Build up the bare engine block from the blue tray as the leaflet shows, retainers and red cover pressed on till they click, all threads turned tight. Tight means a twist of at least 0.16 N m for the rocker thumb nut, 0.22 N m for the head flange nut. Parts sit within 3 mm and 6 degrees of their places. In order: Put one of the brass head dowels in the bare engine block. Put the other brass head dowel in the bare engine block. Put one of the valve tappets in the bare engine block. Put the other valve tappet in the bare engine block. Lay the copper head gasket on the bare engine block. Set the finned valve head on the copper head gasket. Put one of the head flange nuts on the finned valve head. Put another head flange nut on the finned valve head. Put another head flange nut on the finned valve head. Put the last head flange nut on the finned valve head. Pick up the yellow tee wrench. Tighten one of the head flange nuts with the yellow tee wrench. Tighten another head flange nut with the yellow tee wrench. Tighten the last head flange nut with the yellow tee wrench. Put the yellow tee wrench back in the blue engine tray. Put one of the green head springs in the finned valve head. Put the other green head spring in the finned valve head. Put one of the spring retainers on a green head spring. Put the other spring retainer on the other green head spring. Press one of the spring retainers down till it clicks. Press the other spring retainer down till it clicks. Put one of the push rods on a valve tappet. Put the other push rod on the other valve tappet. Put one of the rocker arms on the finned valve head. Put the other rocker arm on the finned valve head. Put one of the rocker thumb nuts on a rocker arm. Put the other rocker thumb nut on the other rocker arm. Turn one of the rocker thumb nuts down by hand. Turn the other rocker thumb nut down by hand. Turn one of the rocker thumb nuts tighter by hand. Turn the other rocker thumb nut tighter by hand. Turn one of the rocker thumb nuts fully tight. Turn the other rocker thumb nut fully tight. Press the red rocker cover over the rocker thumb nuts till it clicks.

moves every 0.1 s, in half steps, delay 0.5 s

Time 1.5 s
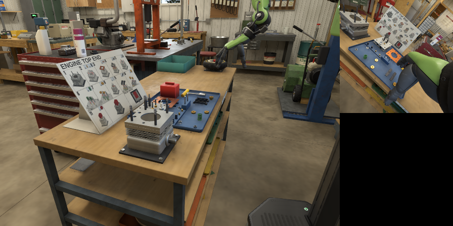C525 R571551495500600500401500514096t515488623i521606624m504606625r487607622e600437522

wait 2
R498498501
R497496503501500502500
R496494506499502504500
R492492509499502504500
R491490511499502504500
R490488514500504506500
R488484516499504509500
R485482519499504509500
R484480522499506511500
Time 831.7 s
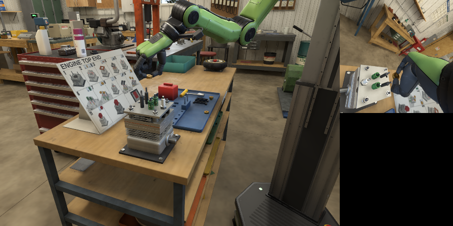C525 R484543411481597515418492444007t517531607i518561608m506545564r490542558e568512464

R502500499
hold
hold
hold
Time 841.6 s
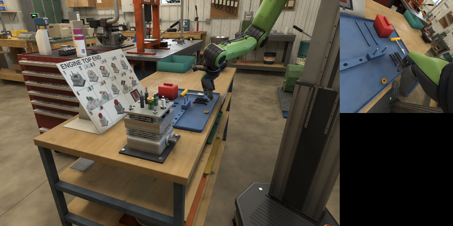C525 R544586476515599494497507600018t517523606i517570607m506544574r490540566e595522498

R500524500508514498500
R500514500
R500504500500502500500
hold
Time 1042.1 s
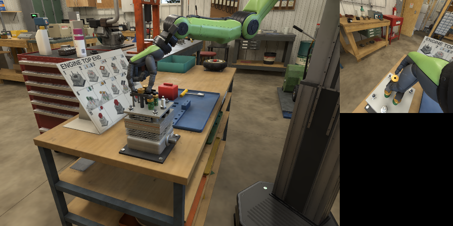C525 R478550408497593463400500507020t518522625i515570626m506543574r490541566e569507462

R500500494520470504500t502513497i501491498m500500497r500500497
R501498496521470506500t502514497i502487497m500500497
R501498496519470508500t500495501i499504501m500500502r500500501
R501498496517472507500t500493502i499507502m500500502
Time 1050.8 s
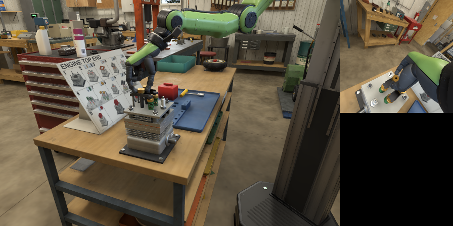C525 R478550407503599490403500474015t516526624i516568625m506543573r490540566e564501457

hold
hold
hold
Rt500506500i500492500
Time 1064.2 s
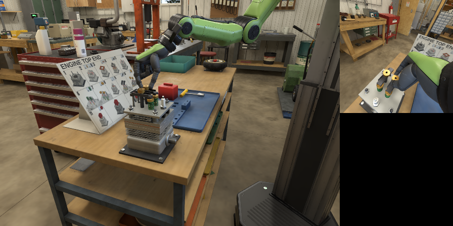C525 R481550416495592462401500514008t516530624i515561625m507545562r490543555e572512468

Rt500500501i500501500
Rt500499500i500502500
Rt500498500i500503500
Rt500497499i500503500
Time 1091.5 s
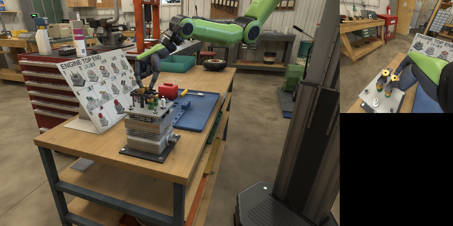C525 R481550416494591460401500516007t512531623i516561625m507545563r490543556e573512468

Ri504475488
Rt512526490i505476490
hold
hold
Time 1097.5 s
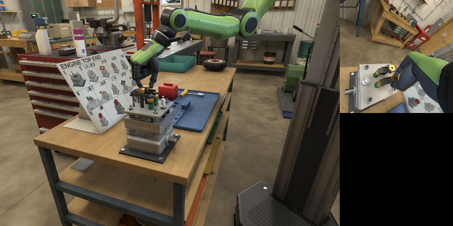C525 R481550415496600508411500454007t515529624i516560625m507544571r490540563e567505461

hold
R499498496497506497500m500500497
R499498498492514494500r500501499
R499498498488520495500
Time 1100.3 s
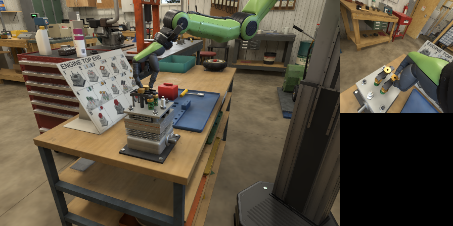C525 R481550416502598480400501494006t510533623i516561625m507545563r490543556e569508464

R499500498490512501500
R497500499494508500500
Rt513544473
hold
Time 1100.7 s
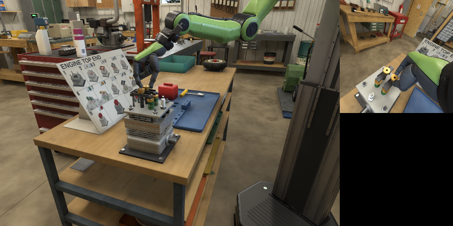C525 R481550416500596473400500502006t511533623i515562625m507545563r490543556e570510466

hold
R497500499494506502500
R498500501490510501500
R498500501490510501500
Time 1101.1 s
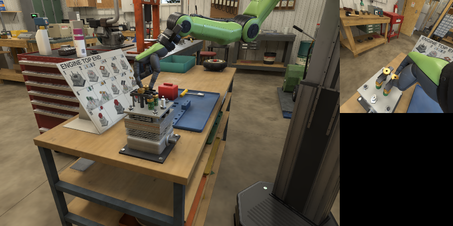C525 R481550416498595468400500507007t517532623i515562625m507545563r490543556e571510467

R498500501492510501500
R499502503496508499500t502539477i512454470
Rt491503501i509461473
Rt491499505i508467476
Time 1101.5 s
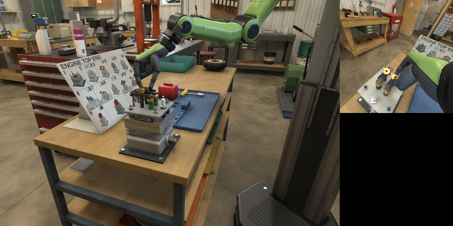C525 R481550416496594465401500510007t518532623i515562625m507545563r490543556e572511467

Rt491501502
R521498500i508465475
Ri509464473
hold
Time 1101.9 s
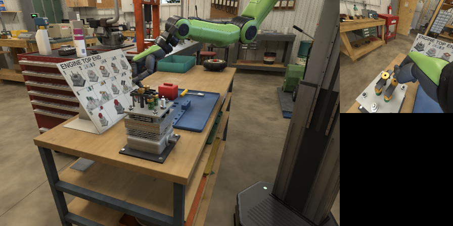C525 R478551416494592461401500515000t530569604i518548621m507545563r490543556e572511468

Rt492498503i508466477m500500498r500501499
Rt493494505i506472481m499500500r500500499
Rt491478513i501491494m500499505r500498504
Rt489461518i497513501m500499509r500496507
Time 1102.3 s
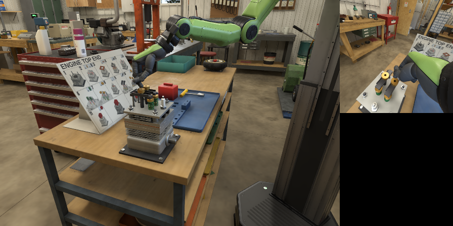C525 R479550416494592461401500515000t529569606i517551623m507545563r490543556e572511468

Rt489456518i496520502m500499506r500497507
Rt492467510i497519501r500499506
R507510502501500497500t492472506i497511501m500500502r500500504
Rt491476503i498502500
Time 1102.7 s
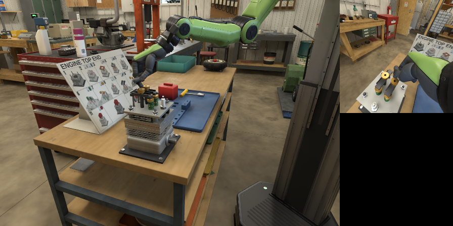C525 R479550416494592461401500515000t529568607i517551623m506545563r490543555e572511468

Rt496493500i499498500m500500502
Rt499502500m500500502
Rt500512498i500496499
Rt501521496i502487497m500500499r500501498
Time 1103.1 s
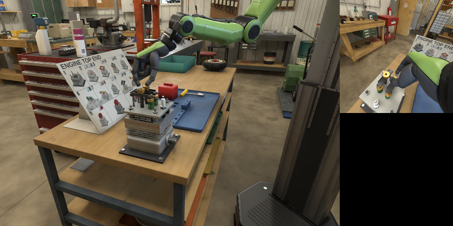C525 R481549416494592461401500515011t521532624i514572624m507544570r490540564e572511468

R500500500t502526492i503479494m500500497r500500497
R500496500t501521493r500500497
R497480499t498492501i499508502m499500502r500500502
R496468499504496501500t498490501i500508503m499499503
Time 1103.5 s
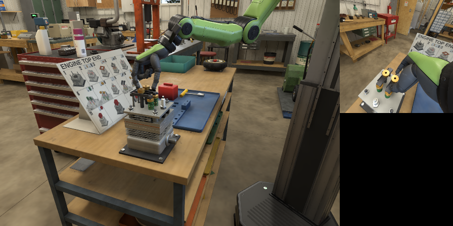C525 R481550416495592461401501515020t516523625i514571625m507544573r490540566e572512468

R494472496509490501500t499489501i500508503m500500502
R497494490513484502500t500496501i500502501m500500502
R497502484518478503500t501501500i500499499
R495502483520474502500i500498499
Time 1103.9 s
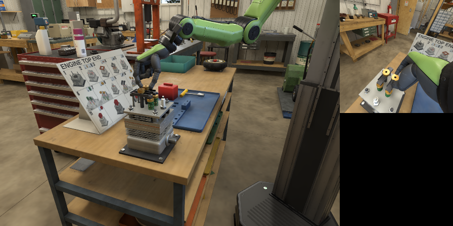C525 R481550416495592461401501515009t515530623i515565623m507543571r490540563e573512468

R495500483520472504500t500502500
R495500485520472504500
R495500485520472502500
R496498482520472502500
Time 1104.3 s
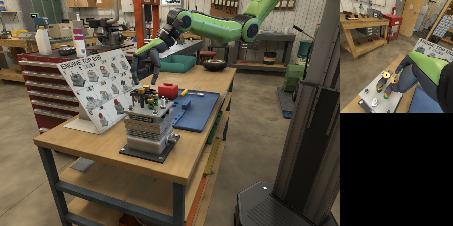C525 R480546415497595468400499506021t515521625i515572626m506543574r490540566e571510467

R496498482520472504500
R495496485520472504500
R497496484520472504500
R498496486518472503500
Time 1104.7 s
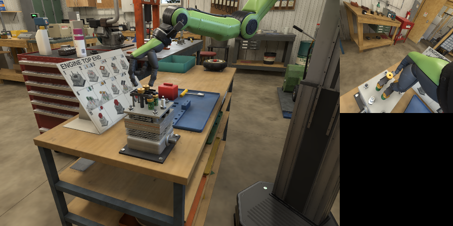C525 R479547412499598482401497485018t515524625i515570625m506543574r490540566e568507462

R498496488514478504500
R497496490509484503500
hold
R501500497502498499500
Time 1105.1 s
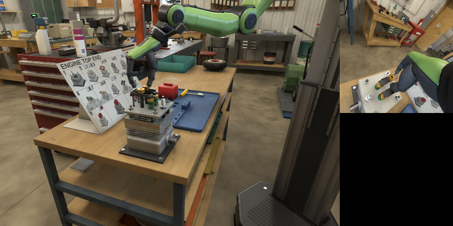C525 R478546409499600497406498465018t515524625i515570625m506543574r490540566e565503458

hold
R500500500
hold
hold
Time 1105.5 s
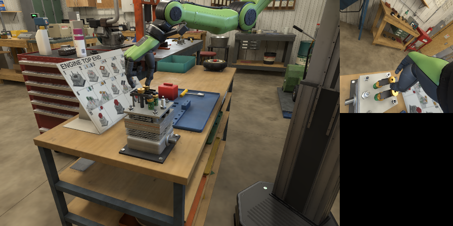C525 R478546407496600506413500451018t515524625i515570625m506543574r490540566e563500455

hold
R501504502503496501500
R501510502503494503500
R501520502
R502524499
R502516499
hold
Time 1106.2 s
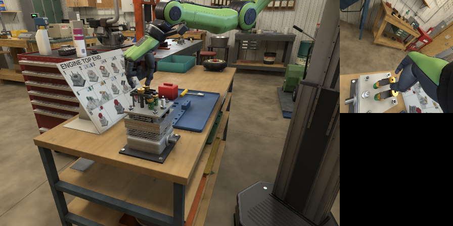C525 R478546407497600507413501451018t515524625i515570625m506543574r490540566e563499455

hold
hold
hold
Rt500505500i499496500
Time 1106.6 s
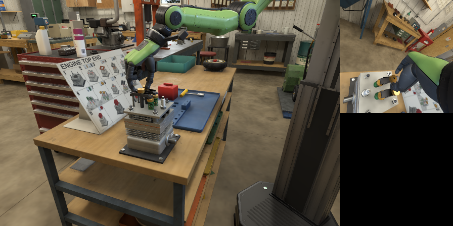C525 R478550407496600508414500448018t515524625i515570625m506543574r490540566e563500455

hold
Rt500505500i500496500
Rt500505500i500495500
Rt500502500
Rt500500499i500495500
Rt500502499i500499500
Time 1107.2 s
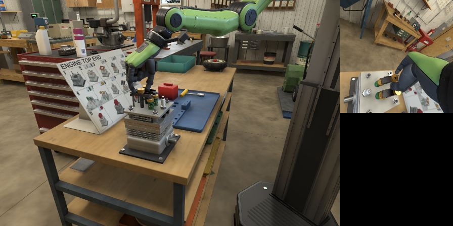C525 R478550407495600508414500449013t515527625i515568625m506543574r490540566e563500455

Rt502521493i503482493m500500498r500500499
Rt505539483i507466483m500500497r500500497
Rt507549472i510457472m500500497
Rm500500497r500500497
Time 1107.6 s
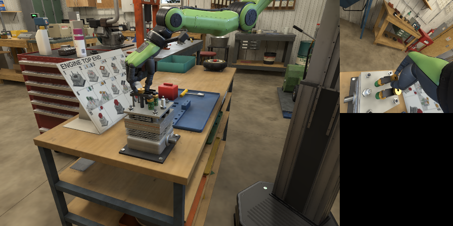C525 R478550407495600508414500449009t515529624i515563626m506543574r490540566e563500455

Rt507547472m500500497r500500497
Rm500500497
Rt507545473m500500497r500500497
R497498497
Ri510456472m500500497r500501497
R497498497497504499500
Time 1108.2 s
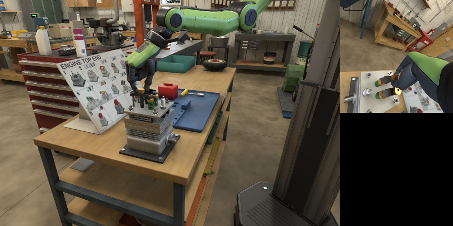C525 R478550408495600508414500449005t515532624i515562625m506543571r490540563e563500455

R496498499493510498500m500500497r500501498
R496498499490516495500
R496498499487520494500
R494498502487520494500m500501499r500502499
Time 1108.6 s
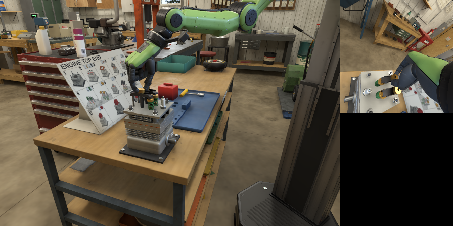C525 R478550408496600508414500449005t515533624i515563625m506543566r490541558e563500455

R494498502488520495500
R496498501491514497500
hold
R496498501498502501500
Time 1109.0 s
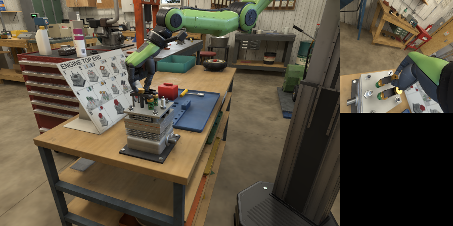C525 R478550408500600502409500458005t513533624i516563624m506543564r490542556e563500455

hold
Rt513545473m500501500
R496498501498504501500
R494498502496508499500
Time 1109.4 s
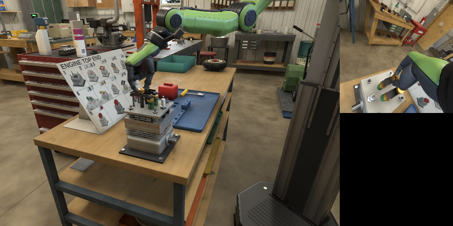C525 R478550407502600496406501467005t511533623i516563624m506544563r490544555e563500456

R496498501493512498500
R496498501491514497500
R495498504491514497500
R495498504491514499500
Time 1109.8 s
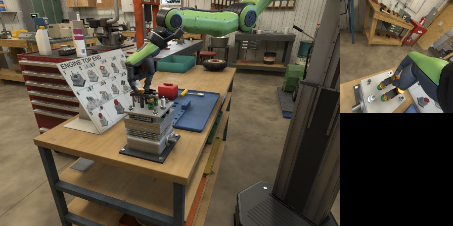C525 R478550408502600495406500467006t512533624i516563624m506545563r490544555e563501456

R495498504494510500500t515545473i509457473
hold
hold
R495498504496506499500
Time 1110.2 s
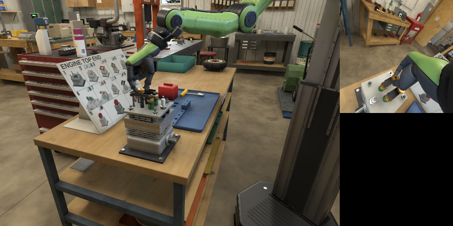C525 R478550408503599489403501476006t510533623i516563624m506545563r490544555e564501457

R495498504491512499500t517545472
R495500504489514499500
R496500506487516500500
R496500506489514499500
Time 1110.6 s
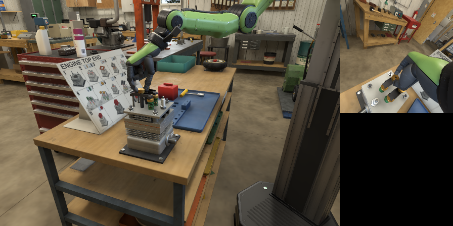C525 R478550408503599486402500480006t510533623i516563625m506545563r490544555e564502457

R495500504491512499500
R497498497494508500500
R496498495t514544472i510458474
hold
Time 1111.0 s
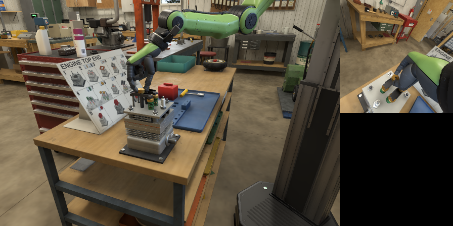C525 R478550408503598480401500487006t510533623i516563625m506545563r490544555e565503458

R496498493
hold
R496498495t512535483i507466484
Rt505513496i502488496
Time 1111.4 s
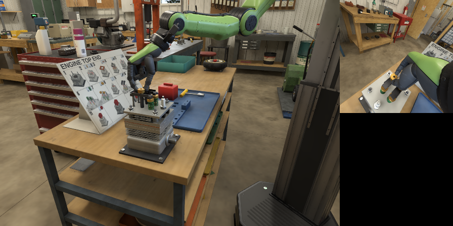C525 R478550409502597475400501494005t513534623i516563624m506545563r490544555e566504459

Rt500499500i500501500
Rt500499500i500503500
Rt501499499i500504500
Rt502498499i500504500
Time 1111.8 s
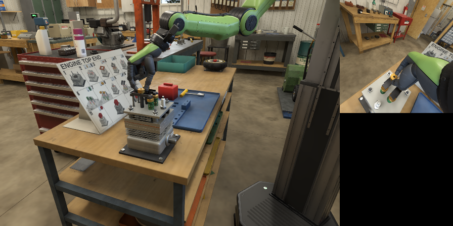C525 R478550409502597475400501494005t513534623i515562624m507545563r490544555e566504459

Rt504493500i500505501m500499505r500498504
Rt504493501i500502501m500498507r500499505
Rm500498508r500499505
Rt501499501m500500506r500499505
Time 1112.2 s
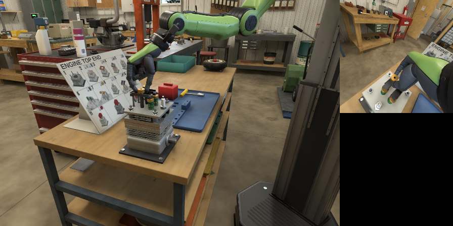C525 R478550408502597475400500494010t511530624i515565625m507545563r490544555e566504459

R500498500t500501500i499500500r500499505
R500484500i500501500r500499504
R499470498503496501500m500500501r500499502
R501476497509488503500r500499501
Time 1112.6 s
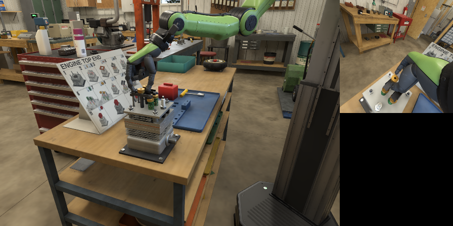C525 R478550408502597475400500494018t515523624i515569625m507543569r490542560e566504459

R503492497514482504500m500500501
R503498495516476505500
R500500494521472506500
R500498494521470506500
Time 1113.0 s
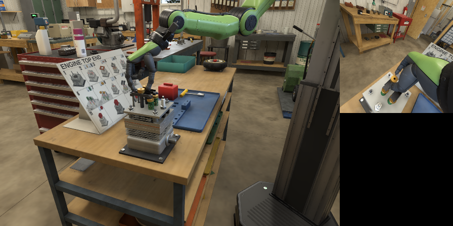C525 R478548408502597475400500494018t515523624i515570626m507544573r490541565e565504459

R503500495521470506500
R501498496521470506500
R501496496521470506500
R501498496516476505500
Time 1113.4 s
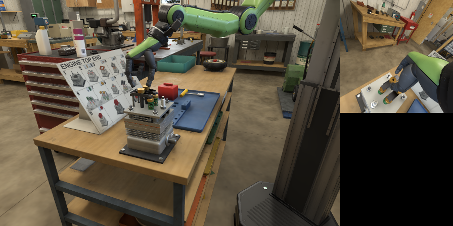C525 R478546408501599485402498480018t515524624i515570626m507544574r490540566e565503458

R501498497512482505500
R499498498
hold
R500500500500500500500
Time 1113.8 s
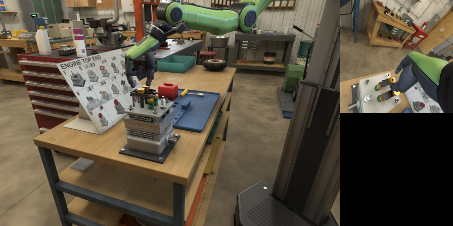C525 R478545407498600503410499455018t515524624i515570626m507544574r490540566e563500455

hold
hold
Rt500496501i500505501m499500504
Rt499486502i502516502m499502520
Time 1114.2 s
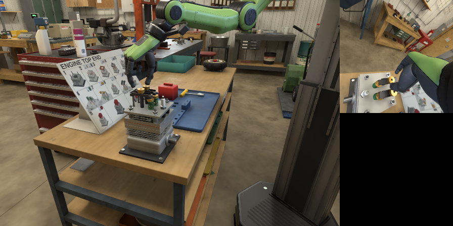C525 R478545407495600508414500448018t515524624i515570626m507544574r490540566e563499455

Rt500474501i505527501m498523542
Rt500471498i505527498m500555544
Rt500479497i506518497m501550528
Rm502538507
Rt500496499m501517500
hold
Rm500503499
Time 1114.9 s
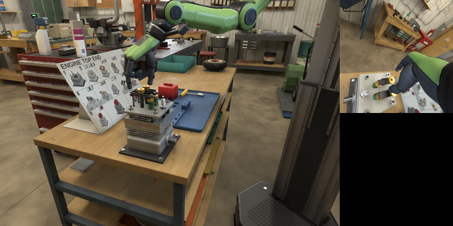C525 R478545407495600508414500448056t515504626i519594627m504555609r490540566e563499455

Rt500511501i500488501m500491499
Ri500484501m500488499
Rt500512500i500486500m500488500
Rt500512500i500488500m500487500
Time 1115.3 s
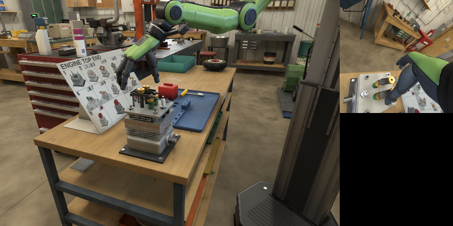C525 R478545407495600508414500448096t515488623i523605624m506605626r490540566e563499455

Rt500513500i500487500m500488500
Rt500514500i500487500m500488500
Rt500512500i500488500m500488500
Rt500510500i500493500m500488500
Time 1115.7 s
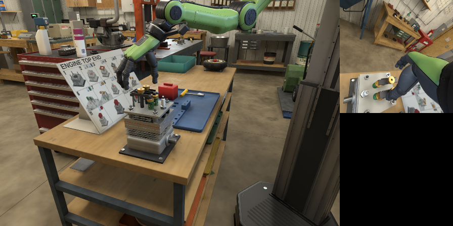C525 R478545407495600508414500448078t515500624i523590625m506595625r490540566e563499455

Rt500509500i500496500m500490500
Rt500502500i500497500m500496500
Rt500503500m500497500
Rt500503500
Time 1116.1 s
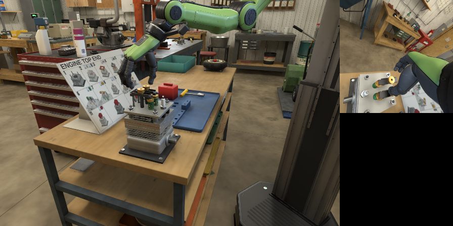C525 R478545407495600508414500448045t515516624i523574625m506579625r490540566e563499455

Rt501515497i500493499m500493498r500500498
Rt500504500i500498500m500498500r500501500
Rt500497501i500501501m500501501r500500501
hold
Rt500496500i500502500
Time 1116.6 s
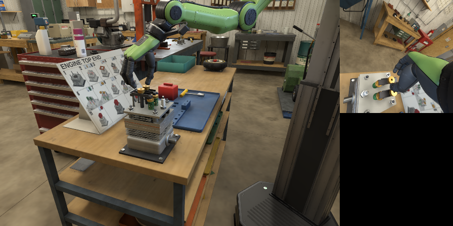C525 R478545407495600508414500448032t515523624i523569625m506570625r490540566e563499455

hold
hold
hold
R502508499500498500500
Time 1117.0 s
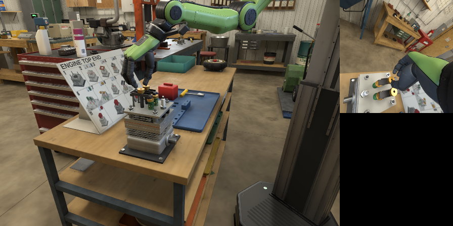C525 R478545407495600508414500448022t515529624i523566625m506567625r490541566e563499455

R504518499503496501500
R504524499
R502522499
R500512500
R500504500
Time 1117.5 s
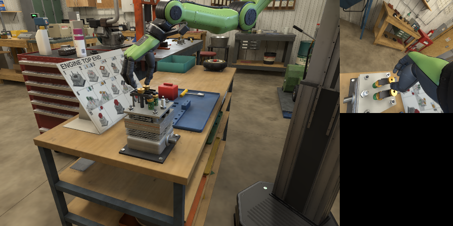C525 R478545407495600508414500448028t515525624i523568625m506568625r490540566e563499455

hold
hold
Rt500505500i500495500m500495500
hold
